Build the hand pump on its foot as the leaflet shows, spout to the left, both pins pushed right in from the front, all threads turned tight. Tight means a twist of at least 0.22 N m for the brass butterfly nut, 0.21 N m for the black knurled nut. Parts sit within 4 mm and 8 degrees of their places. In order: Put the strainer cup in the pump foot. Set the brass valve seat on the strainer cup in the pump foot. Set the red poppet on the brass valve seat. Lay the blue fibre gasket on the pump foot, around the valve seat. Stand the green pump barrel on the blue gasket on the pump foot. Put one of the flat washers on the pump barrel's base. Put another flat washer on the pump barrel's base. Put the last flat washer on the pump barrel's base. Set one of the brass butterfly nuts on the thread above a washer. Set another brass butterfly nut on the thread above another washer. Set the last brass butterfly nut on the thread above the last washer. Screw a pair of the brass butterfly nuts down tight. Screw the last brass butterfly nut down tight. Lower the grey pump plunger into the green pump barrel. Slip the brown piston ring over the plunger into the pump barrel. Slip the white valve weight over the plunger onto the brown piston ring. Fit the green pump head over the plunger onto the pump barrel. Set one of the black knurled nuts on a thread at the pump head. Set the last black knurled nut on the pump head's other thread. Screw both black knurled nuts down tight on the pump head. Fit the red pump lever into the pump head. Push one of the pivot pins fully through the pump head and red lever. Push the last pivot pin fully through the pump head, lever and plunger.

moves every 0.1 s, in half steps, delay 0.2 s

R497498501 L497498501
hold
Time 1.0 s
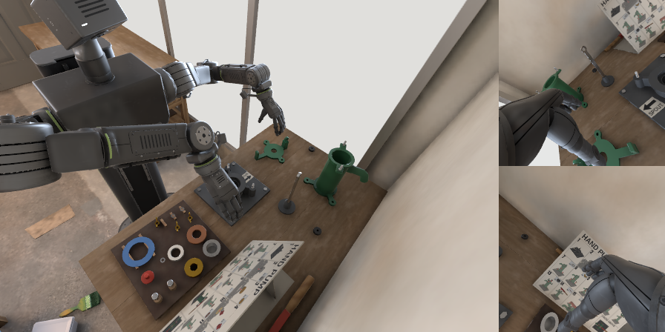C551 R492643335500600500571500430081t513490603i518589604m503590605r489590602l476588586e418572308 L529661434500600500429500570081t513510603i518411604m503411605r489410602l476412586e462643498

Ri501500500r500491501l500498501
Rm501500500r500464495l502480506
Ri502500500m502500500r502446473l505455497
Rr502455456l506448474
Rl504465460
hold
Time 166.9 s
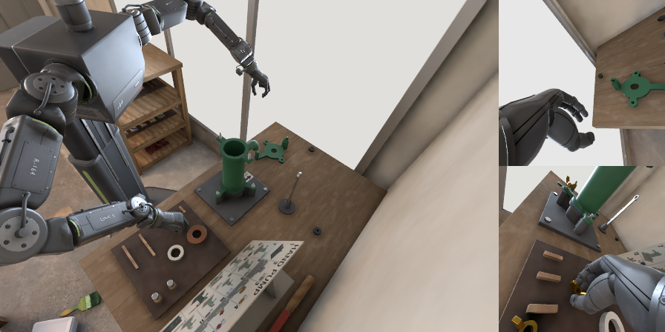C551 R448706344501600500596499527013t513526604i520552605m505550605r492534556l482533550e399609292 L521662492500600500401500514025t512480604i520442605m505442605r491466556l482467550e442590538

Rt500504499i500499500m500498499
Rt501512497i499498499m500494498r500500498l500500498
Rt502515496i499497498m500493497l501500498
Rt502512497m500495498r500500497
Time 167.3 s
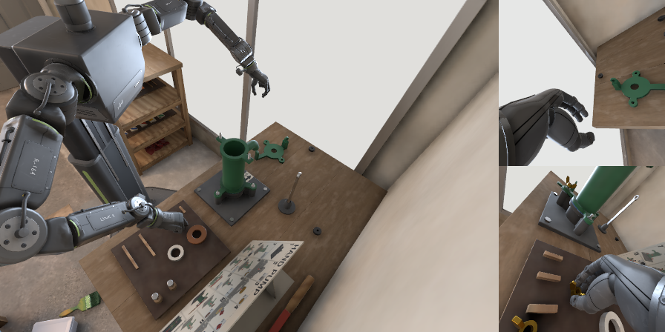C551 R448706344501600500596499527012t512525605i520549606m505549605r492534556l482533550e399609292 L521662492500600500401500514025t512480604i520442605m505442605r491466556l482467550e442590538

Rt501511497i499494498m499494498l501501498
Ri499493498r500500498
Rt500511496m499494497r500500498l500500498
Rm500494497r500500498l500500498
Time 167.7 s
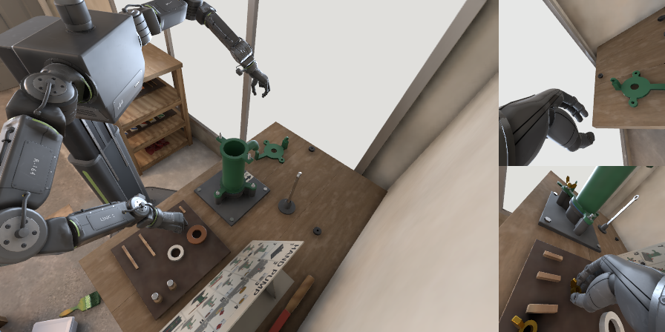C551 R448706344501600500596499527008t514528604i520550605m506548605r492534553l482533548e399609292 L521662492500600500401500514025t512480604i520442605m505442605r491466556l482467550e442590538

hold
R498496499m500495498r500500498l500500498
R499478497
R499456490
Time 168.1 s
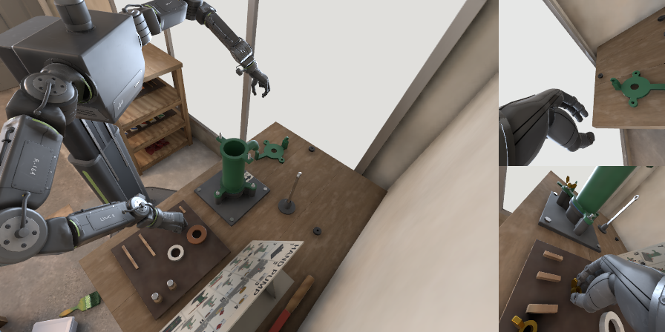C551 R448706344501600500596499527007t514528604i520549605m505547605r492534551l482533546e399609292 L521662492500600500401500514025t512480604i520442605m505442605r491466556l482467550e442590538

R501436466499496502500r500501498l500501499
R507424444499492502500
R535418444500488500500m500494497l500501499
R565414459501484498500r500501499l500501499
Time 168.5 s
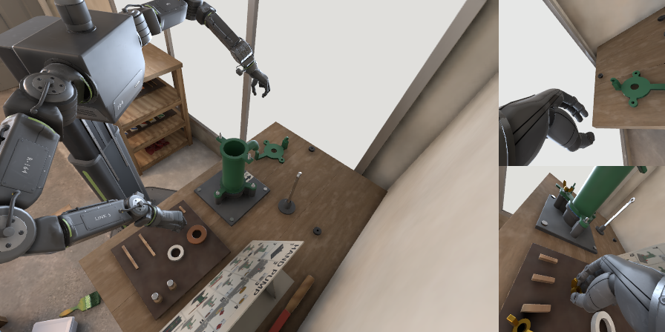C551 R448702343501600500596500527007t514528604i520550605m505547605r492534549l482533544e394605291 L521662492500600500401500514025t512480604i520442605m505442605r491466556l482467550e442590538

R592414481501480498500t500513496i498493498
R604418495500478500500t499511497i498494498
R611422504502476501500t500513496i498493497r499501499
R612428507502476501500t500514495i499492497m500493497
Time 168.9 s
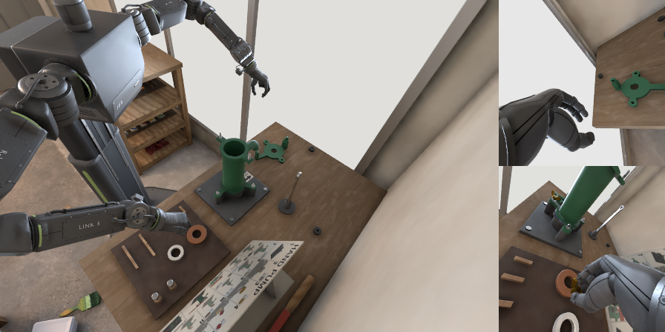C551 R456687335500600499594500535007t514528604i520550605m505547605r492535548l482535543e387598290 L521662492500600500401500514025t512480604i520442605m505442605r491466556l482467550e442590538

R617442510501474498500t500516494i499492497m500493496
R622458513501470498500
R627480516500466500500
R630498519500464500500
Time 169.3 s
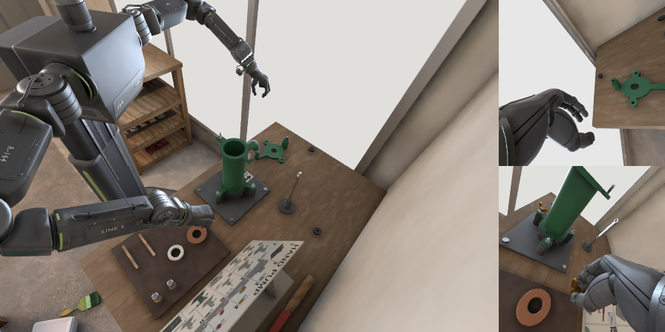C551 R476675335500600500588500548007t514529604i520549605m505547605r491536547l482535543e398597291 L521662492500600500401500514025t512480604i520442605m505442605r491466556l482467550e442590538

R627520520500462500500
R622538524501462498500
R614550531501460498500
R604556539501458498500
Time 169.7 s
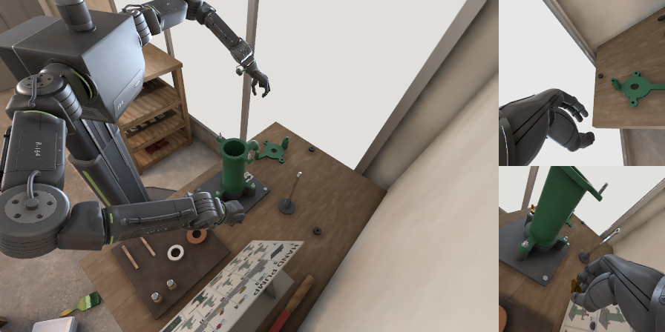C551 R495673337499600500578501563007t513529604i520549605m505547605r491536547l482535543e419597296 L521662492500600500401500514025t512480604i520442605m505442605r491466556l482467550e442590538

R586550554499456497500
R564542569499454497500e591554599
R538528586499454497500t499514495e574536589
R515514599500454500500e559522578
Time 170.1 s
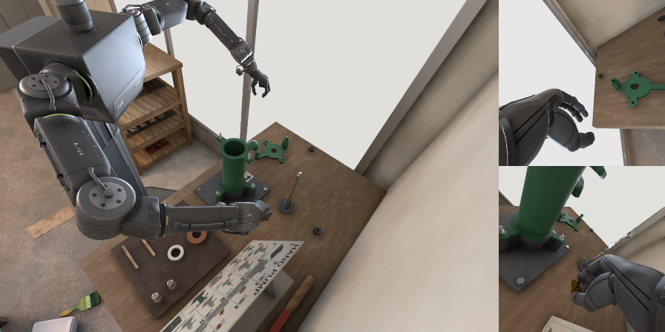C551 R515681342499600500561500579007t513529604i520549605m505547605r491536547l482535543e438609310 L521662492500600500401500514025t512480604i520442605m505442605r491466556l482467550e442590538

R493498612500454500500e544510560
R477486620500454500500t500512496i498493497m500493497e533500547
R465480625500454500500t500509497i498494498m500494498e530494540
R462482621500458500500e527496541
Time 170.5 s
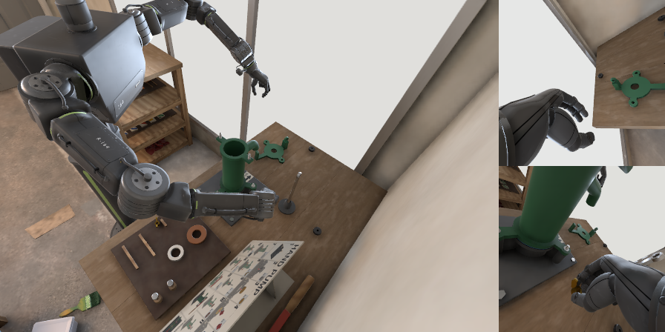C551 R522685356500600500538500593007t513529604i520549605m505547605r491536547l482535543e449613323 L521662492500600500401500514025t512480604i520442605m505442605r491466556l482467550e442590538

R466502598500466500500i499494498e524506542
R475522571500476500500t500511496
R485526538t499511497m500495497
hold
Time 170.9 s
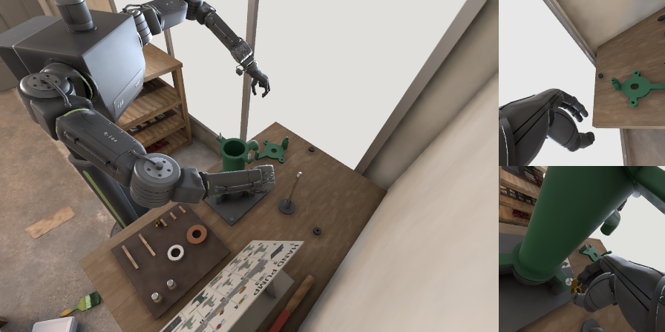C551 R517683379500600500511500599008t513528604i519550605m505547605r491536547l482535543e453612329 L521662492500600500401500514025t512480604i520442605m505442605r491466556l482467550e442590538

hold
hold
hold
hold
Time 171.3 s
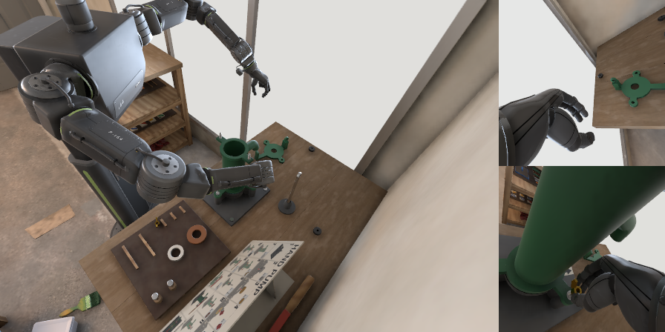C551 R515686384500600500505500600008t513528604i520549605m505547605r491536547l482535543e454614332 L521662492500600500401500514025t512480604i520442605m505442605r491466556l482467550e442590538

hold
hold
R497498498
R495498497500498500500
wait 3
R498500499506500497500
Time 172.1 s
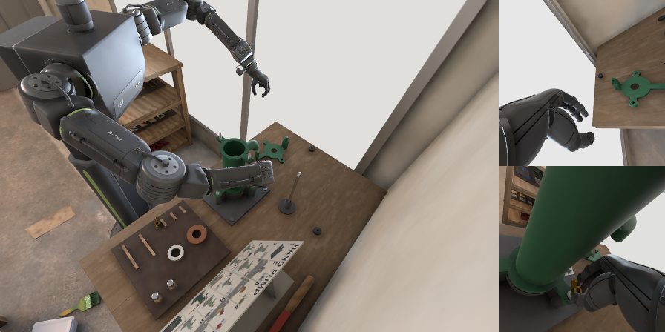C551 R515686384500600500504500600008t513528604i520549605m505547605r491536547l482535543e454614332 L521662492500600500401500514025t512480604i520442605m505442605r491466556l482467550e442591538

R498500499513500494500
R499500497518500489500
R499500497518500489500t501511496
R499500497514500492500
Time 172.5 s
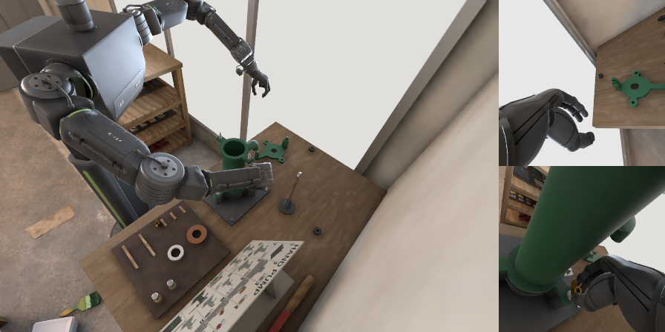C551 R515686384502600504504496600008t513528604i520549605m505547605r491536547l482535543e454615331 L521662492500600500401500514025t512480604i520442605m505442605r491466556l482467550e442591538

hold
R498504499
R498508499
R497512498
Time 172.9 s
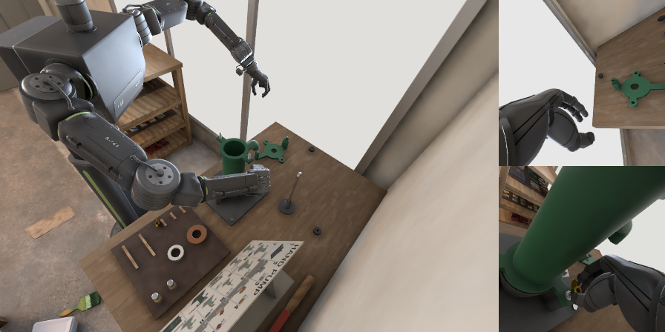C551 R515687384506599511504489599008t513528604i520549605m505547605r491536547l482535543e451618329 L521662492500600500401500514025t512480604i520442605m505442605r491466556l482467550e442591538

R497512498
R497510498
hold
hold
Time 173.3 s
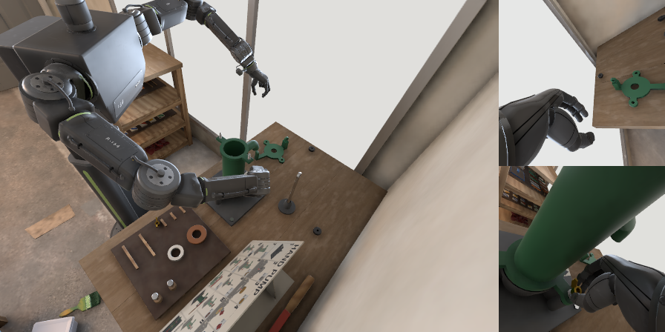C551 R515688384506599511504489599008t513528604i520549605m505547605r491536547l482535543e451619330 L521662492500600500401500514025t512480604i520442605m505442605r491466556l482467550e442590538

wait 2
Rt500505499i499497499m500497499
Rt500499500i500499500m500499500
Ri500501500m500501500
Rt500499500i500502500m500502500
Rt500498500i500502500m500503500
Rt500498500i500503500m500503500
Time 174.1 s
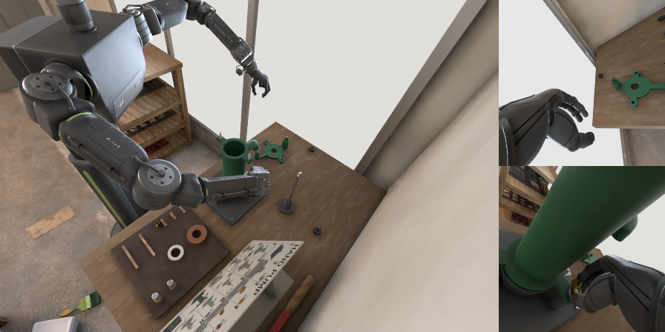C551 R515689384506599511504489599011t514526604i520551605m505549606r491536547l482535543e451620330 L521662492500600500401500514025t512480604i520442605m505442605r491466556l482467550e442590538

Rt500494500i500505500m500508500r500499503l500499502
Rt499496500i500505500l501498503
Rr500499506l501498505
Rr500499504l500499502
Rr500500503l500500501
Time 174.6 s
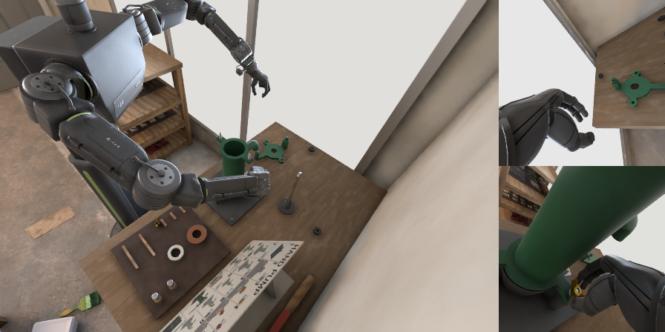C551 R515689384506599511504489599021t513522604i520556605m505555606r491535549l482534544e451620330 L521662492500600500401500514025t512480604i520442605m505442605r491466556l482467550e442591538

Rr500500502l500500501
hold
Rr500500502
Rl501500501
Rl501500501
Rl500500501
Rr500499501l500500501
Rl500500501
R498488499
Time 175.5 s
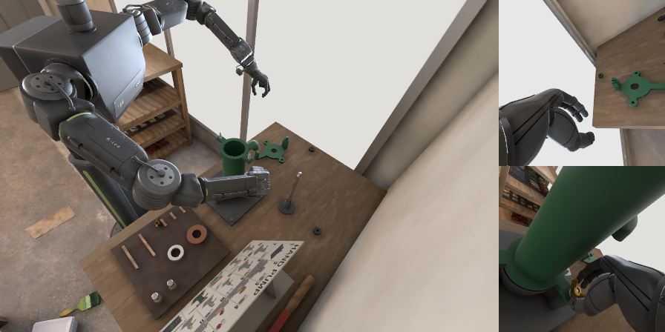C551 R515689384506599511504489599024t513521604i520557605m505557606r491534555l482533549e451620330 L521662492500600500401500514025t512480604i520442605m505442605r491466556l482467550e442591538

R498476499
R497466498
R496464500
R496474500
hold
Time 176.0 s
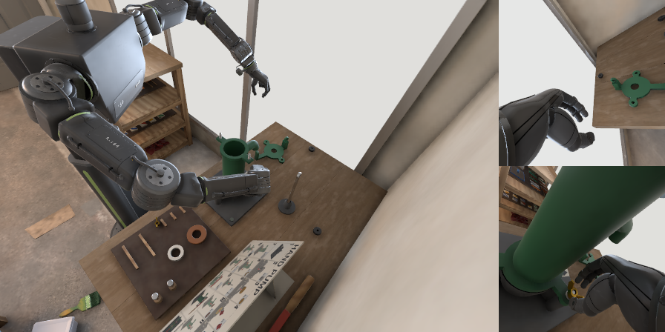C551 R516686384506599511504489599024t513521604i520557605m505557606r491533556l482533550e451618329 L521662492500600500401500514025t512480604i520442605m505442605r491466556l482467550e442590538

hold
hold
hold
Rt500497501i499505501m500497498
Rt500487502i498515502m499486488
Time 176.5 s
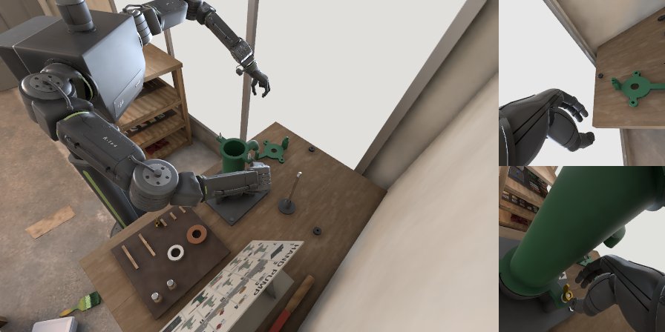C551 R515683384506599511504489599024t513521604i520557605m505557606r491533556l482533550e451617328 L521662492500600500401500514025t512480604i520442605m505442605r491466556l482467550e442591538

Rt500476501i497525501m499481474
Rt500473498i494526497m500483465
Rt500479497m501492470
Rm501498482
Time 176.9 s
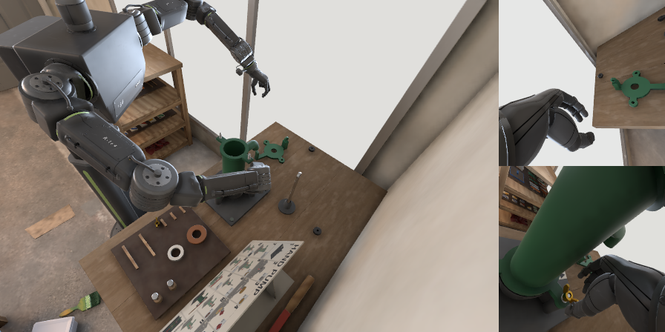C551 R515683384506599511504489599041t512505606i518577607m504541588r491533556l482533550e451617328 L521662492500600500401500514025t512480604i520442605m505442605r491466556l482467550e442591538

Ri498505498
Rm500500497
R498496492t500502501i499498500
R497484466500494500500t500508501i499492500e501486491
R496470431497486501500t500514501i500489500
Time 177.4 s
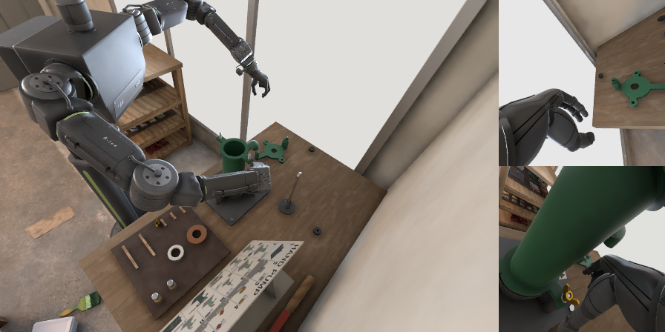C551 R515683384506599511504489599059t512489603i513586605m505537563r491533556l482533550e451617328 L521662492500600500401500514025t512480604i520442605m505442605r491466556l482467550e442591538

R495458400497478501500
R494450381497472501500i500492500
R491448372497468501500t500506499i500489500
R484448368496468500500t500510500i500488500e497474482
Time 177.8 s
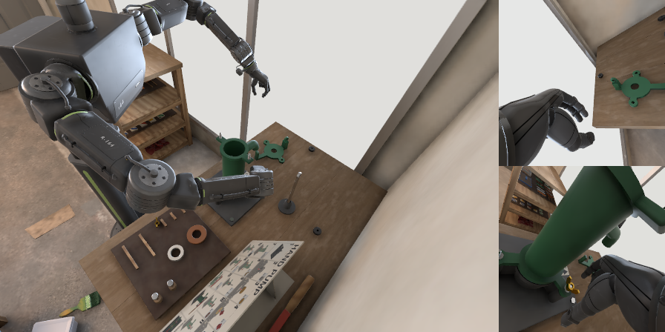C551 R515680378505599510499490599044t512499606i513576606m505537562r491533556l482533550e450614325 L521662492500600500401500514025t512480604i520442605m505442605r491466556l482467550e442591538

R470454372496466500500t500511500i500490500e494462478
R457460378496466500500t500510500e496434475
R436470387496464500500t500509500i500495500e491420467
R417478392496464500500t501506499i501490498r500500499e477412459
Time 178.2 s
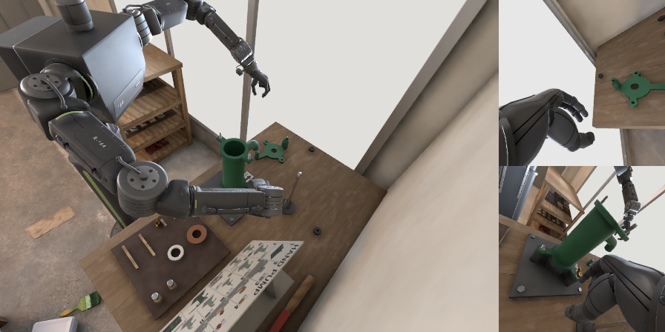C551 R513671354504599509480492598026t513511605i513563606m505536562r491533556l482533550e448609320 L521662492500600500401500514025t512480604i520442605m505442605r491466556l482467550e442590538

R396490403495466501500t500499500i500498500e455430446
R381500418495466501500t500502500e441450438
R372508433496468502500t501513497i501490497m500500499l500500499e430472434
R369514443497468501500t500501500i500501500m500501500l501500500e419480440
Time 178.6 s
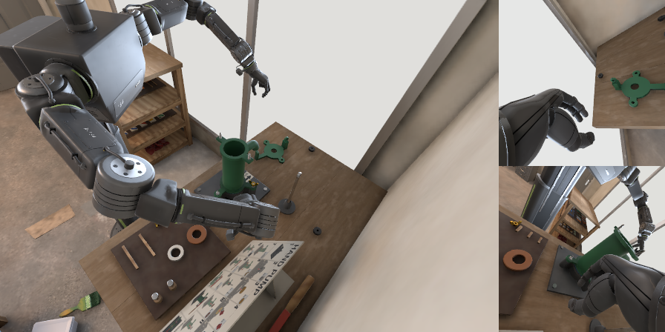C551 R501668336503600507460494591014t513519604i513555605m505536562r491533555l482533550e444596313 L521662492500600500401500514025t512480604i520442605m505442605r491466556l482467550e442590538

R366520455496466502500t499500500m500500501e418486446
R363526470496466502500t499495501m500500501l500500501e420492451
R363536490496464502500e424500459
R366542508497464501500e433502468
